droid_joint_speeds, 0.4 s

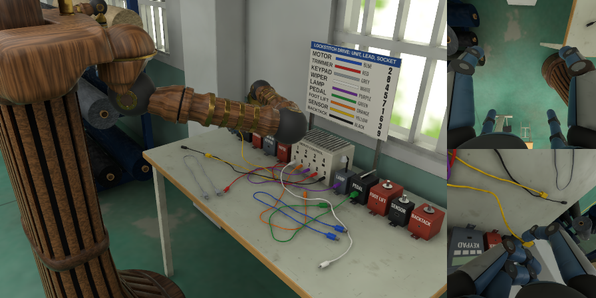R joints 41 75 -95 102 87 -56 -23, 694 8 939, 9 55 -83, 14 82 56, 0, tips 0 33 124, 14 0 167, -1 -29 69, -14 0 167. L joints 107 95 -76 115 101 -100 142, 399 649 1162, 0 -1 -100, 67 -74 0, 195, tips 0 110 179, 110 0 179, 0 -110 179, -110 0 179. Torso joints 341. Base. Camera -351 -1149 1640, 57 69 -45, 77 -64 -2

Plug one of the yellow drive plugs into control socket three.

[0.38, 0.09, -0.10, 0.45, -0.63, -0.02, 1.24, 1.00, 0.000, 0.000, 0.000, 0.000, 0.000, 0.000, 0.000, 0.000, 0.000, 0.000, 0.000, 0.000, 0.00, 0.00, 0.00, 0.00, 0.00, 0.00, 0.00, 0.00, 0.000, 0.000, 0.000, 0.000, 0.000, 0.000, 0.000, 0.000, 0.000, 0.000, 0.000, 0.000, 0.002, 0.000, 0.000, 0.000]
